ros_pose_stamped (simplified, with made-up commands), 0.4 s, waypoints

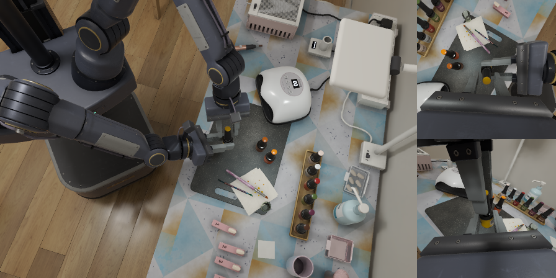R 457 390 103, 20 92 -34, 94 -8 33, 27. L 442 396 146, 35 -7 -93, -33 -94 -6, 34. Camera 701 170 1017, -28 18 -94, 45 89 4
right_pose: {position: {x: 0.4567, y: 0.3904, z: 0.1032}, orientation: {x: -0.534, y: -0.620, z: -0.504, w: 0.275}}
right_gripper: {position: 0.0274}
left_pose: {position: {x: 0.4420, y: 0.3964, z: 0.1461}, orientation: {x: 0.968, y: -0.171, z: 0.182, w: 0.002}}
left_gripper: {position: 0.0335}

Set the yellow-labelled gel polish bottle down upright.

right_pose: {position: {x: 0.4568, y: 0.3904, z: 0.1034}, orientation: {x: -0.535, y: -0.620, z: -0.504, w: 0.276}}
right_gripper: {position: 0.0000}
left_pose: {position: {x: 0.4418, y: 0.3964, z: 0.1461}, orientation: {x: 0.785, y: -0.583, z: 0.192, w: -0.080}}
